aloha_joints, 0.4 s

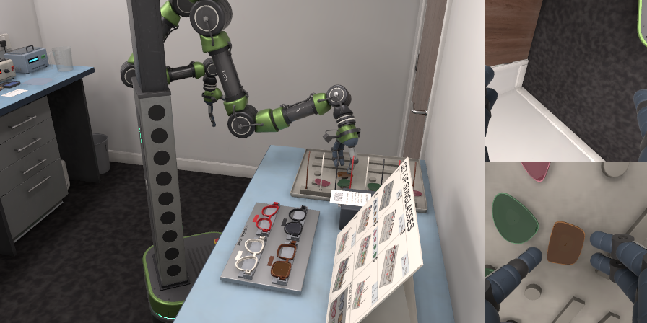R joints 30 10 104 -33 -90 -129, 455 -508 950, 0 0 -100, -3 100 0, 45, tips 0 -32 146, 12 31 147, -12 30 147. L joints -3 -46 143 0 -104 -12, 235 192 919, 51 -16 -84, -82 20 -53, 126, tips 0 75 145, 12 -74 147, -12 -74 147. Torso joints 689. Base. Camera -292 -1709 1652, 27 85 -44, 95 -31 -2
[-0.055, -0.810, 2.491, 0.006, -1.817, -0.204, 1.00, 0.000, 0.075, 0.145, 0.012, -0.074, 0.147, -0.012, -0.074, 0.147, 0.528, 0.175, 1.818, -0.575, -1.575, -2.257, 0.36, 0.000, -0.032, 0.146, 0.012, 0.031, 0.147, -0.012, 0.030, 0.147, 0.689, 0.000, 0.000, 0.000]

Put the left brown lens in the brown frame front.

[-0.056, -0.810, 2.491, 0.006, -1.817, -0.204, 1.00, 0.000, 0.075, 0.145, 0.012, -0.074, 0.147, -0.012, -0.074, 0.147, 0.531, 0.173, 1.811, -0.574, -1.565, -2.255, 0.36, 0.000, -0.031, 0.146, 0.012, 0.031, 0.147, -0.012, 0.030, 0.147, 0.689, 0.000, 0.000, 0.000]
